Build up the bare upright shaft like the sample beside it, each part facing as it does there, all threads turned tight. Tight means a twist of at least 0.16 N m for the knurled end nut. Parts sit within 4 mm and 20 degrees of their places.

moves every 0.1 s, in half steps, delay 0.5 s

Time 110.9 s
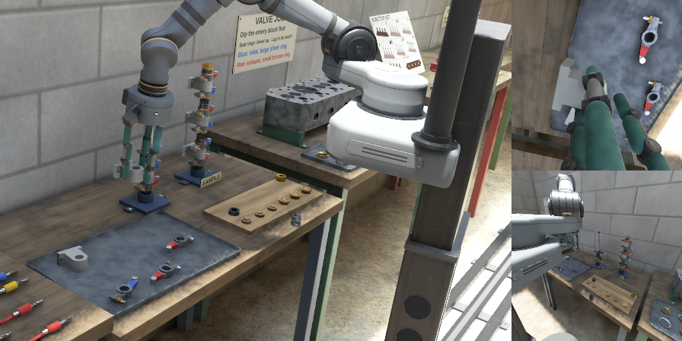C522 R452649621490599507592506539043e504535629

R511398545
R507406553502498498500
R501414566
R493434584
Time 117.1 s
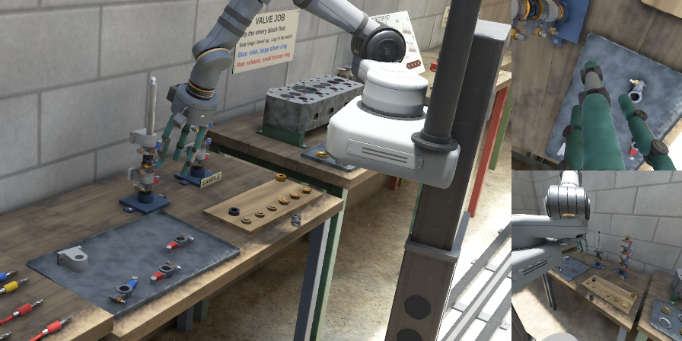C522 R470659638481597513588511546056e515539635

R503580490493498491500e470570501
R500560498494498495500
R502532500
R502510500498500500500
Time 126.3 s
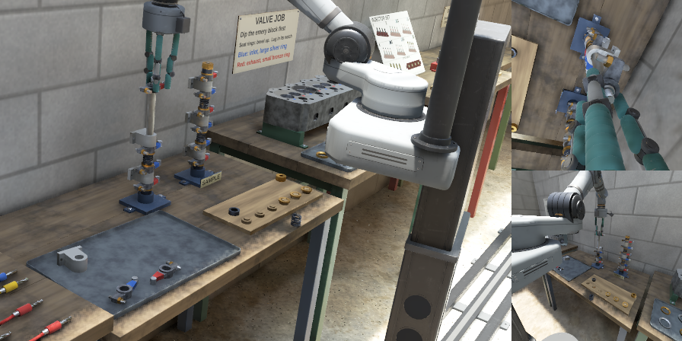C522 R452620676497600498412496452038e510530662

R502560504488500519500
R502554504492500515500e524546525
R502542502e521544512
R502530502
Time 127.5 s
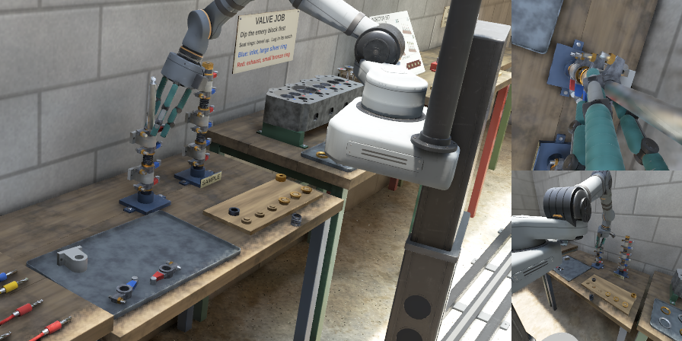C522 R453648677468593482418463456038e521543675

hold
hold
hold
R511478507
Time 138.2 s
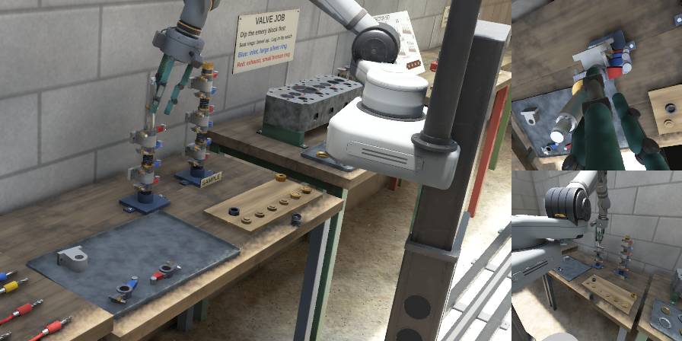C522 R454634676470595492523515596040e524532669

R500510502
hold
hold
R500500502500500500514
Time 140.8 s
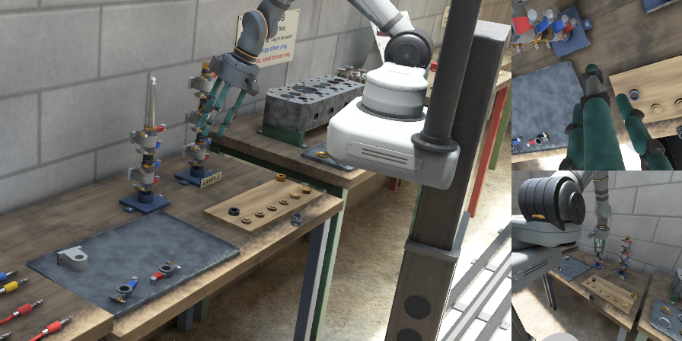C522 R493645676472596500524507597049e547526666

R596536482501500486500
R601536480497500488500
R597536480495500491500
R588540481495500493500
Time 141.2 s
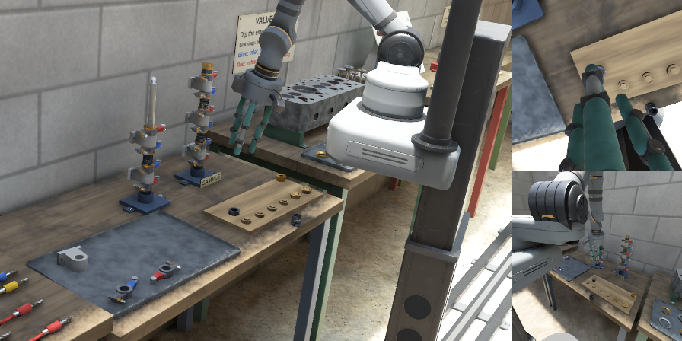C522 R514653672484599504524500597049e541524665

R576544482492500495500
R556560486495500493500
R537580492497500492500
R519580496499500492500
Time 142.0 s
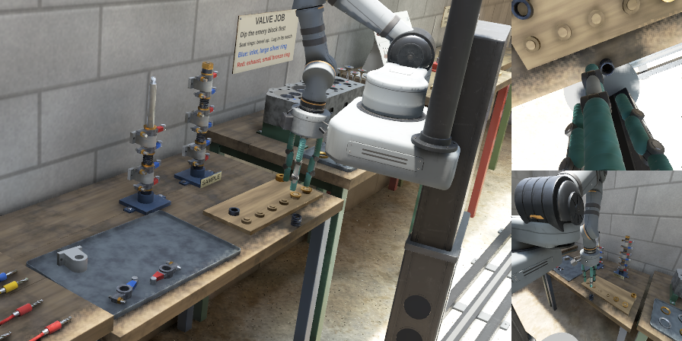C522 R549671665496600500524501597049e541539668

hold
R500500500
R500504500
R500518502
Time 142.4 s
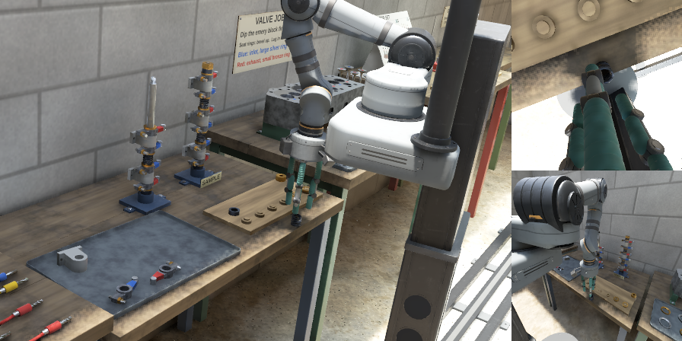C522 R551685664500600500524500597049e535554669

R500530504
R502534504
R500532502
R500530500
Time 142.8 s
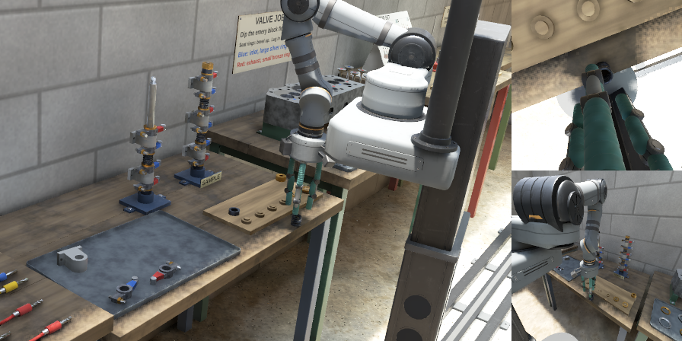C522 R551685664500600500524500597049e535555669

R500524500
R500512500
hold
hold
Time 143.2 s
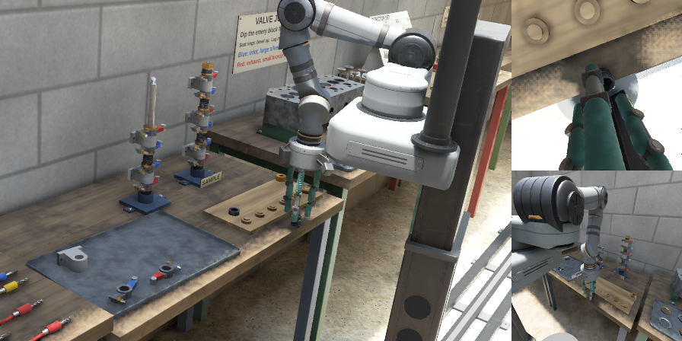C522 R551692665500600500524500597049e533562670

R500500500500498500482
hold
hold
hold
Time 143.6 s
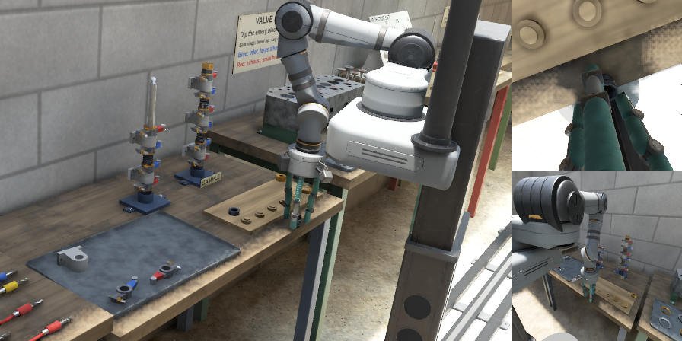C522 R551695665500600500524500597049e533566671

hold
hold
R500492500
R498468500
R492444499500498500500
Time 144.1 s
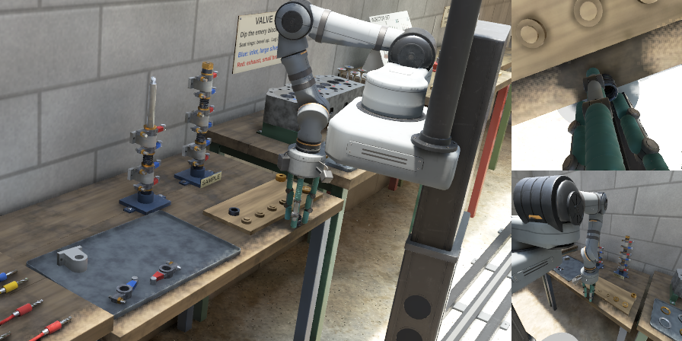C522 R551695665500600500523500597035e533566671

R476430500500490500500
R460424502500482498500e512410481
R445420502500478498500e523404476
R438418502500474500500
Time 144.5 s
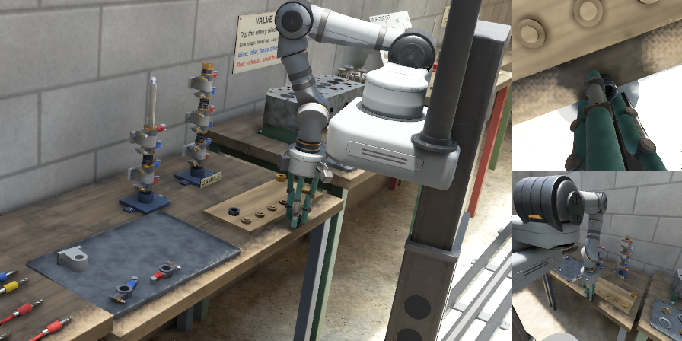C522 R551695665500600500523500597032e533565671

R436416501500472500500
R436416501500474500500e532422479
R434416501500474500500
R436414501500472500500
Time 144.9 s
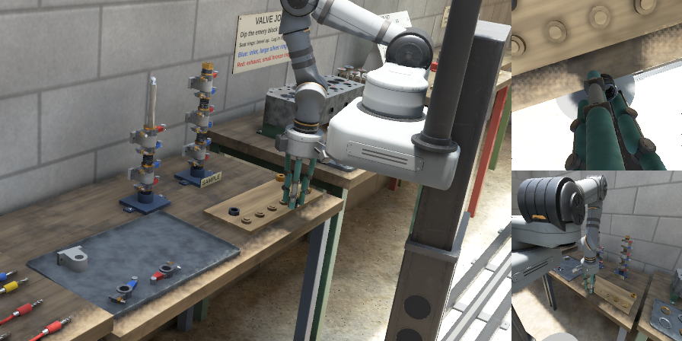C522 R547680665500600500516500599032e535549668

R433416503500472500500
R433418505500472500500
R433416503500472500500
R433414503502474500500
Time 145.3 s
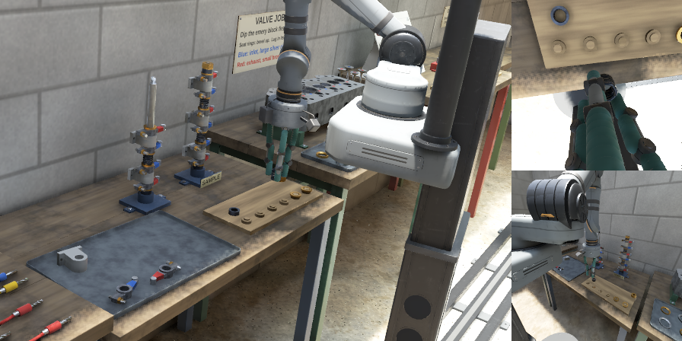C522 R533662665500600500497500600032e540529664

R433414503502474500500
R433416503500472500500
R433416505500472500500
R433416505500472500500
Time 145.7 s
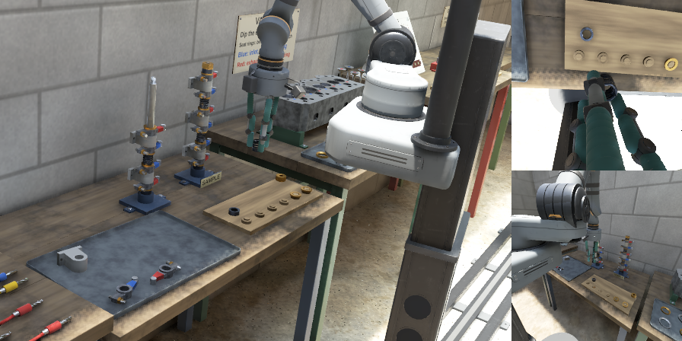C522 R519644666500600500476500597032e545517661

R431418503502472500500
R427422505502474500500
R419432508500474500500
R410444511500474500500
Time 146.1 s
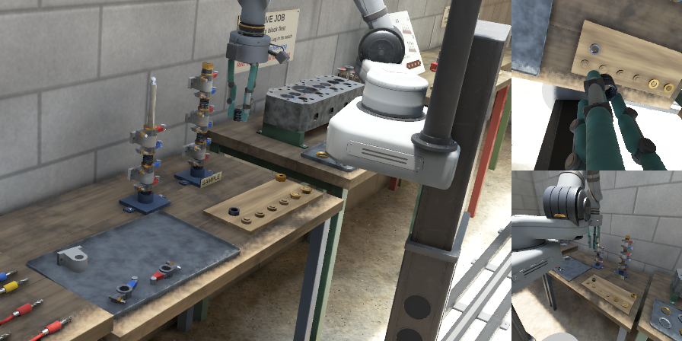C522 R505625666500600500457500590032e548510659

R402458514502474500500
R398470516502476500500e409544503
R396480517502478500500
R402486518502480500500
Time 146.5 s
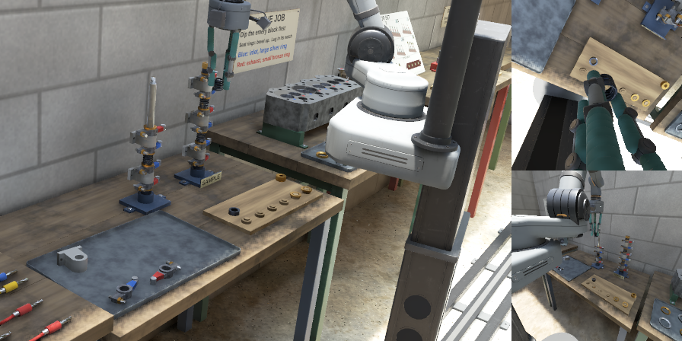C522 R488605668500600500438500578032e541510658

R418492514502482502500
R443498510502488502500
R471498507
hold
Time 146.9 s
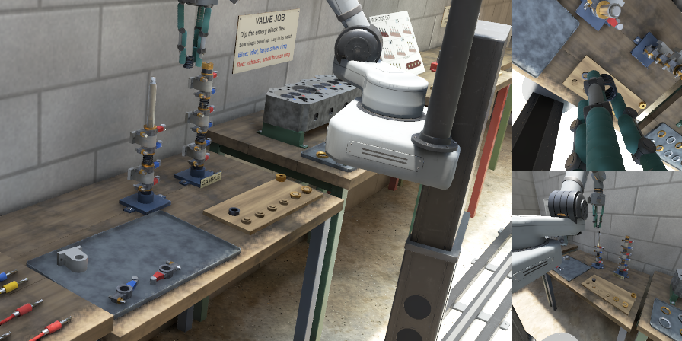C522 R470596670500600500426501567032e527515658

hold
hold
hold
R500524500
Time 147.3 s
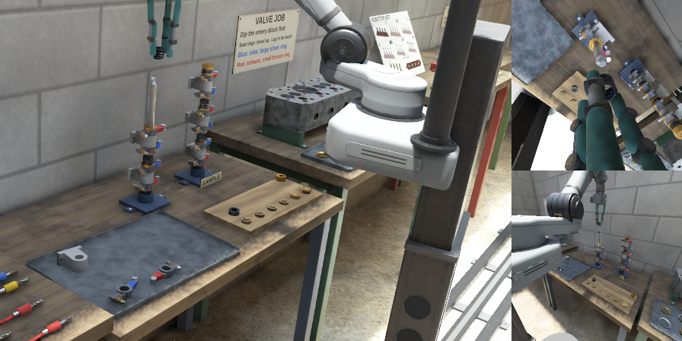C522 R453594673501600500418501557032e509525658

R500546498498500502500
R500554498
R502550500
R500544500
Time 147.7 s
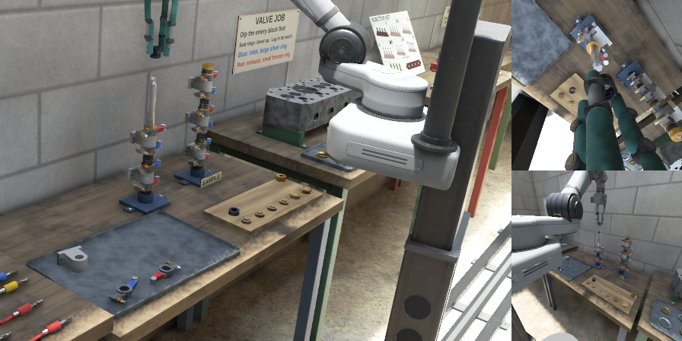C522 R452594673500600500418500557032e508526658

R500534500
R500526500
R500522500
R500530500
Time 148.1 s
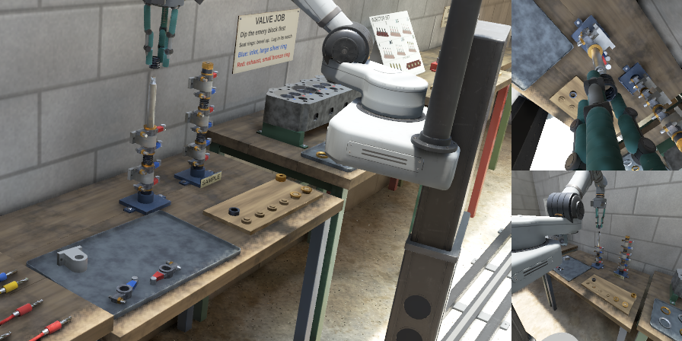C522 R452602673500600499418500557032e509527659

R500548500
R500570500e495528508
R500584500e491538509
R500584500e489542509
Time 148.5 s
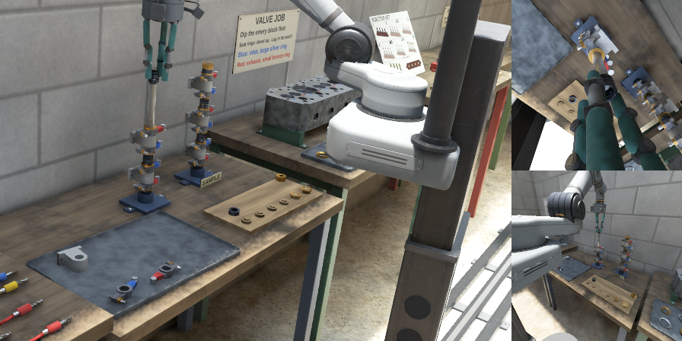C522 R452611673500600499418500557032e509529660

R500576500
R500556500
R502534500
R500514500
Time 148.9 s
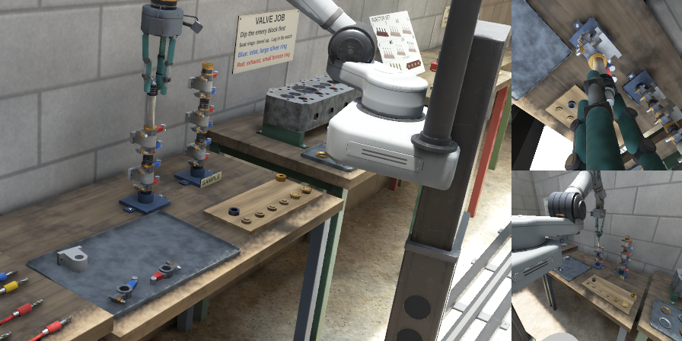C522 R452621673499600499418500557032e508533661

hold
hold
R500500500500500500513
hold
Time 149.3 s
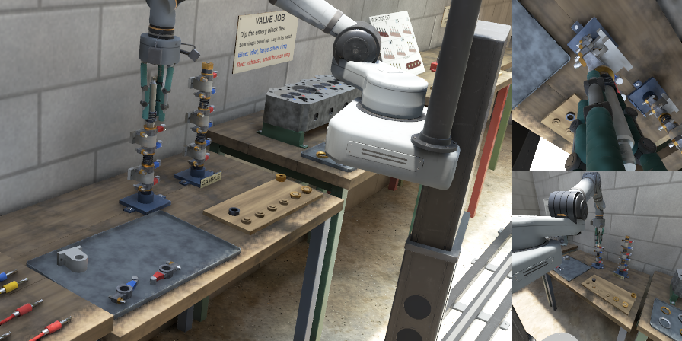C522 R452637673500600499418500557032e506541662

hold
R500498500
hold
hold
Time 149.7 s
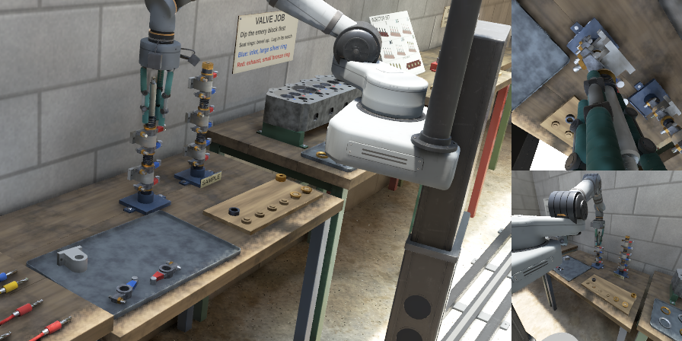C522 R452639673499600499418500557032e506542663

hold
R504478498
R511456493
R537454476
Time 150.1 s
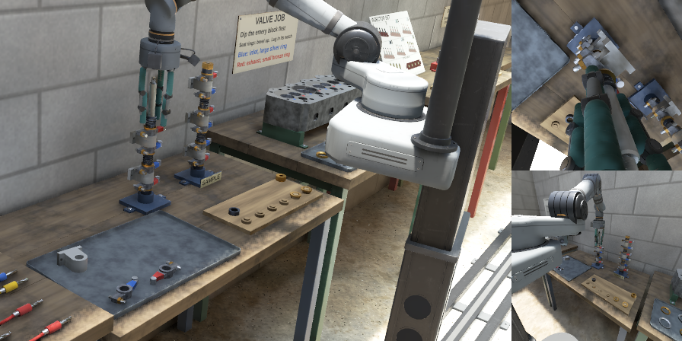C522 R452639673499600499418500557045e506542663

R564470464502498500511
R576490482502494496500
R578510506503492492500
R577526530505490490500
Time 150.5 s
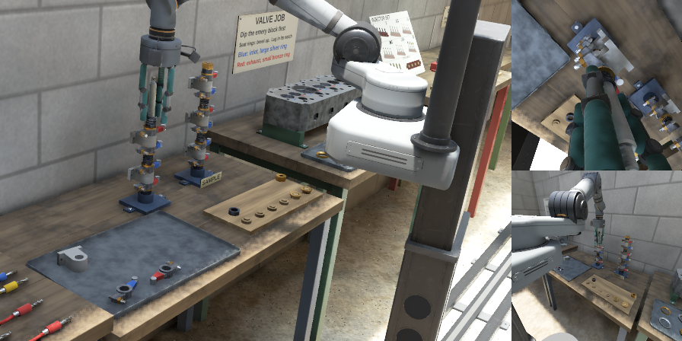C522 R452636673499600499418500557045e506540662

R584534543505488490500
R590536547503486490500
R594538548503484490500
R592540548503484492500
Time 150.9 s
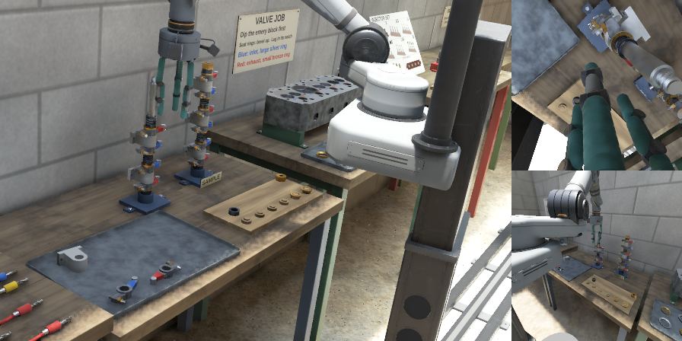C522 R466631668500600501416499554056e516530660

R592538548501486494500e545504531
R592538548499486494500
R593538550498486496500
R591538550498486498500
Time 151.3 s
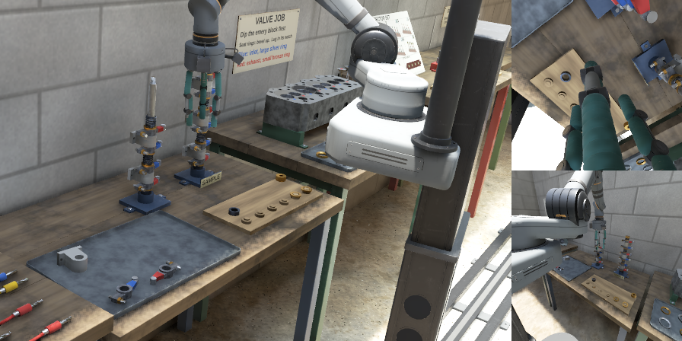C522 R485638678506600505411503546056e525528664

R590538547496486500500
R592538548494488499500
R592538548494488501500
R590538547492488503500
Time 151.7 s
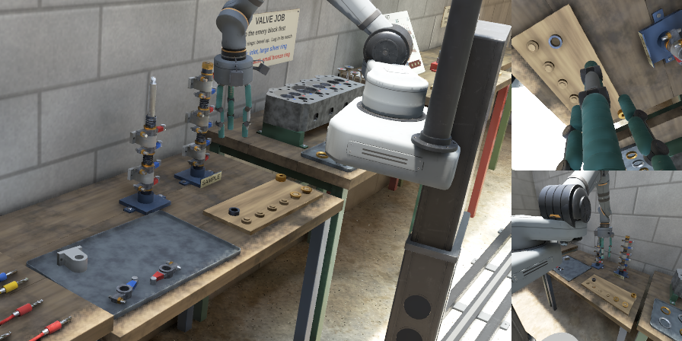C522 R505647688510599506407507535056e534529670

R590538547490488503500
R586540545489488505500e562528559
R578548540491488507500e563538555
R559568528493488505500
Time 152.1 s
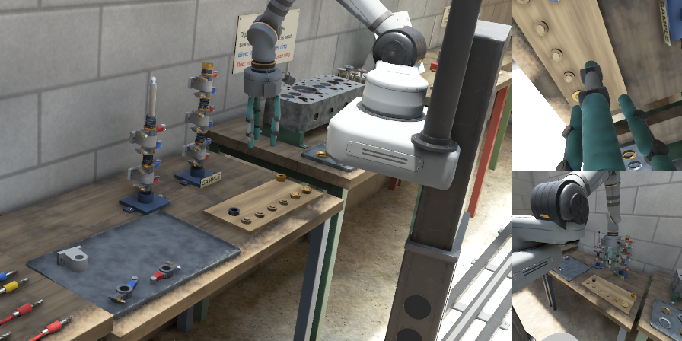C522 R528657700509600503403508524056e546531683

R539586514494488503500
R517582506
R506562501500496500500
R502532498502496500500
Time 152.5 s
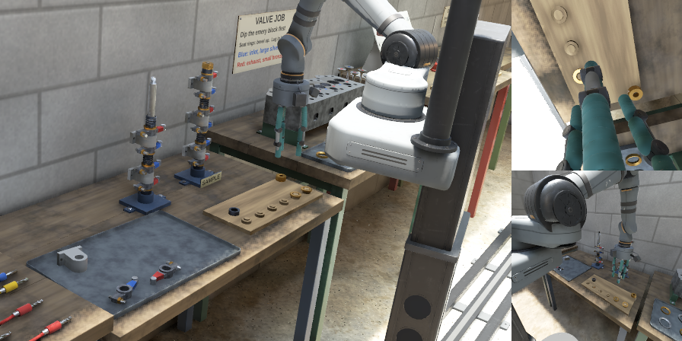C522 R546666709505600495401505515056e559538696

hold
hold
R500522496
R501546494
